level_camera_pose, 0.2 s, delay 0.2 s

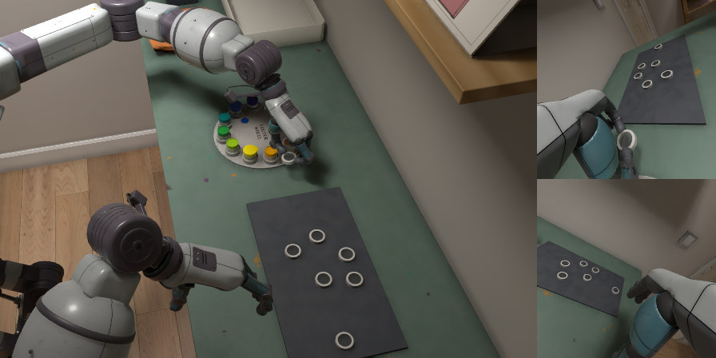R -80 861 495, 0 100 0, 100 0 6, 119, tips 21 -14 152, 30 130 154, 6 130 155. L 60 1022 988, 3 100 0, -75 2 66, 16, tips 24 -34 133, 26 -84 135, 9 -56 78. Base. Camera 1088, 0 74 67, 100 0 0
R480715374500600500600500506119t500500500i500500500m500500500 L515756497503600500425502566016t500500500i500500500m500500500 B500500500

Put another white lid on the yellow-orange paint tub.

L504758509502600499431502572001t501487496i502511496m500501500
